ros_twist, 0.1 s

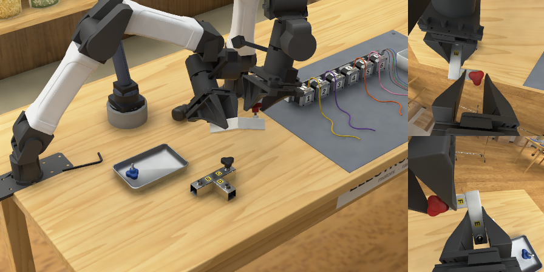R 324 62 144, 84 -31 -45, -14 -92 36, 25. L 332 121 172, 10 -31 -95, 18 94 -29, 40. Camera 1216 -700 986, -63 49 -60, 60 80 2

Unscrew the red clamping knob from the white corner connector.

right_twist: {linear: {x: 0.000, y: 0.000, z: 0.000}, angular: {x: 0.00, y: 0.00, z: 0.00}}
right_gripper: {position: 0.015}
left_twist: {linear: {x: 0.000, y: 0.000, z: 0.000}, angular: {x: -0.40, y: 0.23, z: 0.53}}
left_gripper: {position: 0.026}
